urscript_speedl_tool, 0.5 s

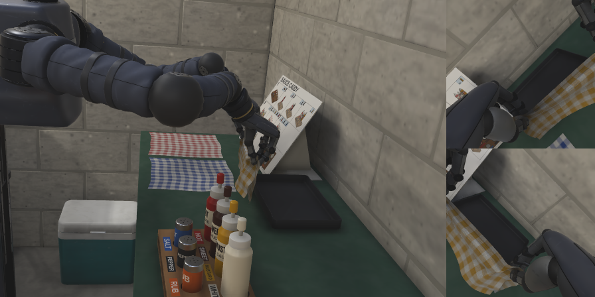R 130 428 1175, 5 100 2, 94 -5 34, 0, tips 16 35 125, 24 48 125, 7 46 125, -10 43 56, -22 42 51. L 101 429 1379, 5 100 -1, -100 5 7, 0, tips 16 -43 123, 22 -57 125, 5 -58 125, -13 -53 122, -28 -55 109. Base. Camera 605, 3 33 94, 100 -9 0

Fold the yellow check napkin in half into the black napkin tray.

speedl(in_tool([-0.003, 0.052, 0.030, 0.00, 0.01, 0.00]), a=5) # right
rq_move(255) # right
set_thumb([0.000, 0.000, 0.000]) # right
set_index([0.000, 0.000, 0.000]) # right
set_middle([0.000, 0.000, 0.000]) # right
set_ring([0.000, 0.000, 0.000]) # right
set_little([0.000, 0.000, 0.000]) # right
speedl(in_tool([-0.019, -0.046, 0.030, 0.00, 0.00, 0.00]), a=5) # left
rq_move(255) # left
set_thumb([0.000, 0.000, 0.000]) # left
set_index([0.000, 0.000, 0.000]) # left
set_middle([0.000, 0.000, 0.000]) # left
set_ring([0.000, 0.000, 0.000]) # left
set_little([0.000, 0.000, 0.000]) # left
set_base([0.000, 0.000, 0.000])
